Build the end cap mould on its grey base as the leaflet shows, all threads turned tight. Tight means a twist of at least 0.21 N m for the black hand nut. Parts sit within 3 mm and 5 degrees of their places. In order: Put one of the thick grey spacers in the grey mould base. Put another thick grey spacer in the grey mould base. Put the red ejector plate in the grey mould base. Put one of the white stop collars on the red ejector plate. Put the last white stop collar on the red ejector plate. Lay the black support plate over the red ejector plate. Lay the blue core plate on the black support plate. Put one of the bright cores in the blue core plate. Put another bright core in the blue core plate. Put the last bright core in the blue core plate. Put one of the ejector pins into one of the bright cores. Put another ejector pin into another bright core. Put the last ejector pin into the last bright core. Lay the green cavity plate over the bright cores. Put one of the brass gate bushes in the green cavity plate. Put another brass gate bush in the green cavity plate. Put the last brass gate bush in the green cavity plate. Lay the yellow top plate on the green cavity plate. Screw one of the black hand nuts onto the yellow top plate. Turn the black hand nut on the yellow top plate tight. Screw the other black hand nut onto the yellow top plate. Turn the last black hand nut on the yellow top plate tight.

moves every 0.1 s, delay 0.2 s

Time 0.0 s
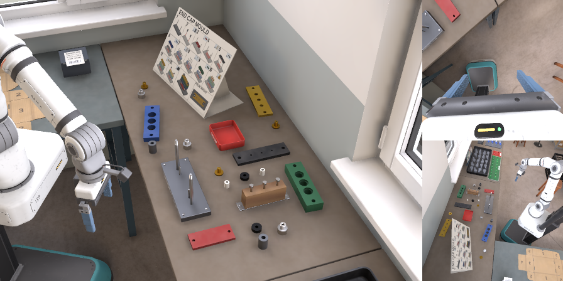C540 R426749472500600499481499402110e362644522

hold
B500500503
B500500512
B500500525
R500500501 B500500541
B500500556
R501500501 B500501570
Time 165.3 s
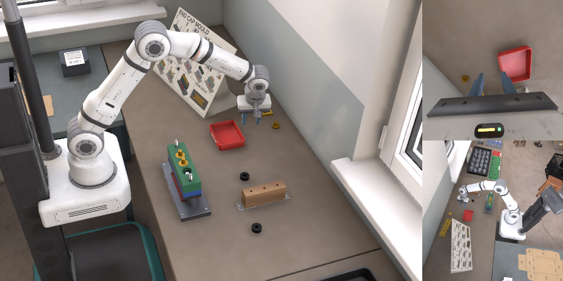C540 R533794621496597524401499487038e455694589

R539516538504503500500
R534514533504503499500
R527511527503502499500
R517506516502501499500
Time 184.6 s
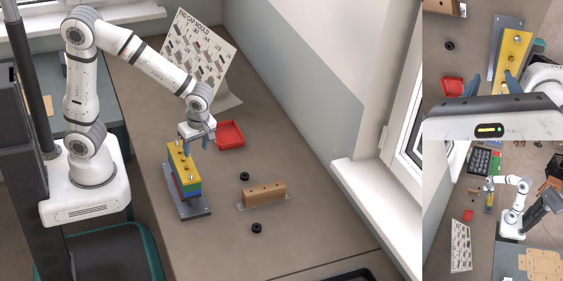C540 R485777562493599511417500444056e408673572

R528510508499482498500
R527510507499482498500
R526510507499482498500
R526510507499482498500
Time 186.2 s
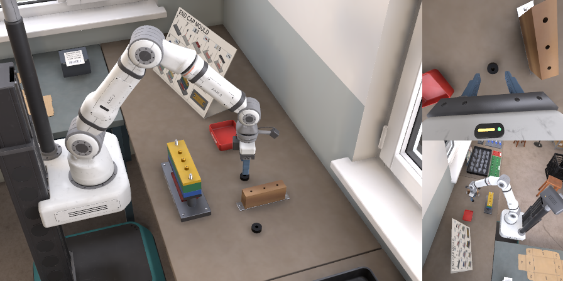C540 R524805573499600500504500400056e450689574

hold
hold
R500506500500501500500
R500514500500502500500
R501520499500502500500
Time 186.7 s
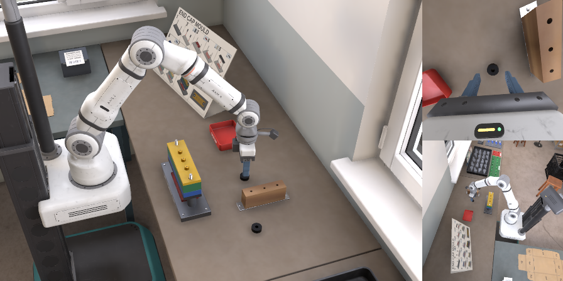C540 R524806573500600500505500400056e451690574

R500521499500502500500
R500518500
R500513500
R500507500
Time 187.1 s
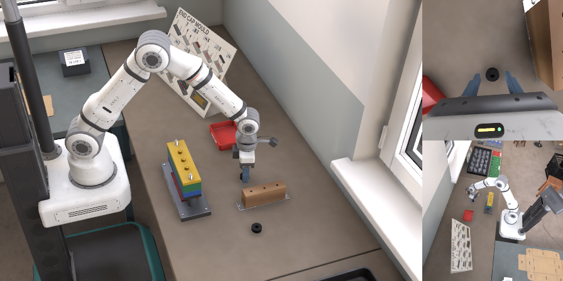C540 R524814572500600500502500400056e455693574

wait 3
R500499500500500500460
R500499500500500500460
R500500500500500500460
hold
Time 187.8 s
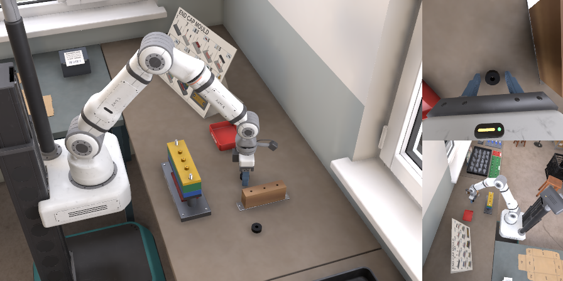C540 R524817572500600500502500400056e457694574

R500500500
hold
R500499500500500500460
R500500500500500500461
hold
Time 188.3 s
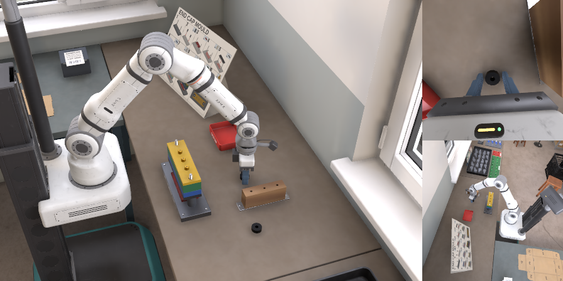C540 R524817572500600500502500400039e457694574

hold
R499494499500498500500
R499483499500496500500
R495470496500492500500
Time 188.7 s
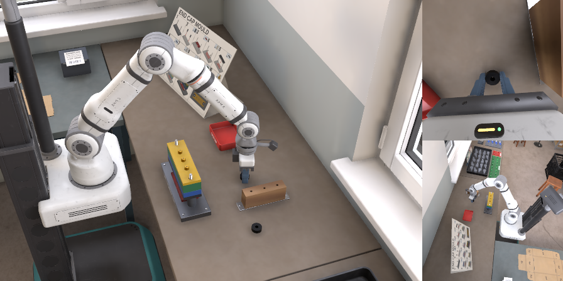C540 R524817572500600500503500400032e457694574

R490461491500486500500
R485458486500483500500
R483461483501482500500
R481465482500481500500
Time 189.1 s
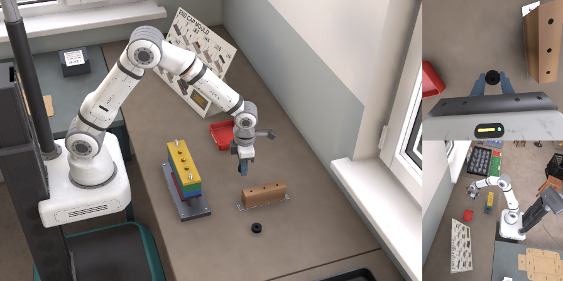C540 R521804570500600500518500402032e450689574

R481468481500481500500
R480470481500481500500
R480472480500481500500
R478473480500481500500
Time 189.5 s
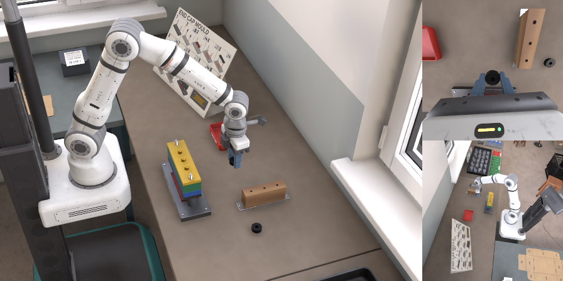C540 R513789562500600500544500410032e437682571

R476475480500481501500
R474477480500481500500
R471480480500481500500
R465485479500481500500
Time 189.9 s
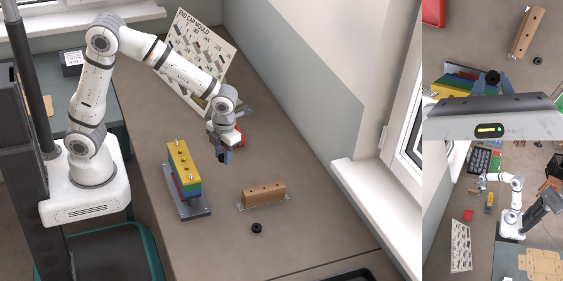C540 R503778553500600501567500426032e425677570

R461492479499482500500
R462498482499484500500
R469503487500488500500
R480505492500492501500
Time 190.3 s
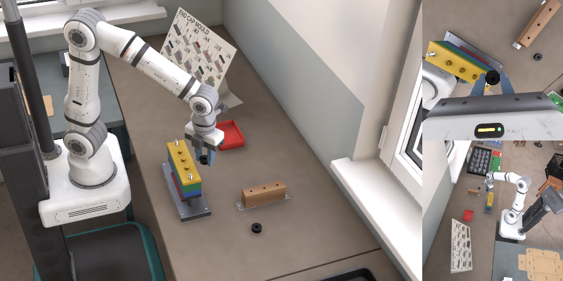C540 R488773545501600500585500447032e411673570

R491503496
R498500499
hold
hold
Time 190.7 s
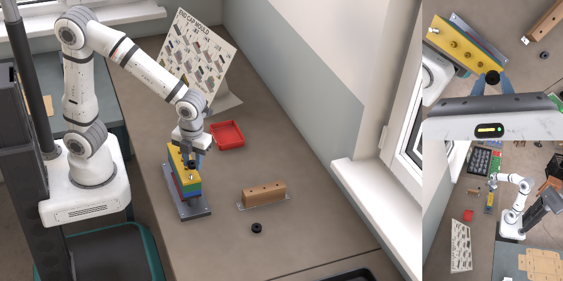C540 R481774542500600500590500455032e405673571

R498505496
R496510491499500499500
R496511492
R498509496
R500510499
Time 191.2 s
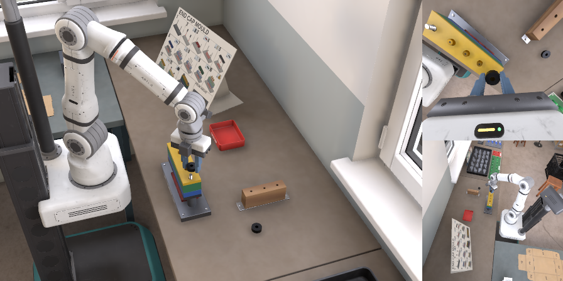C540 R480777540500600500590500455032e405673571

R500512500
R500509500
hold
hold
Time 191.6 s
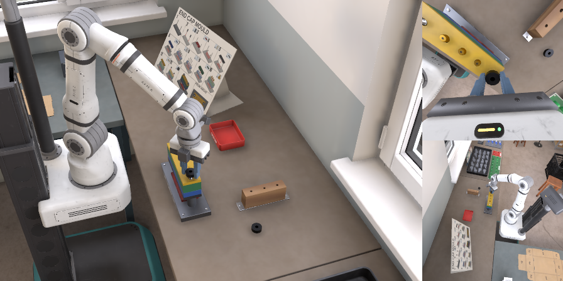C540 R480781539501600499590499455032e407673570

R500500500500522500500
R501500499500544500500
R501500499500554500500
R500500500499555500500
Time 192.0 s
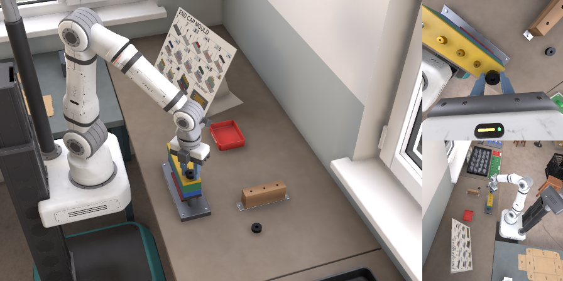C540 R480782539500600499584499445032e408673570

R500500500499555500500
R500500500500554500500
R500500500500554499500
R501500500499555500500
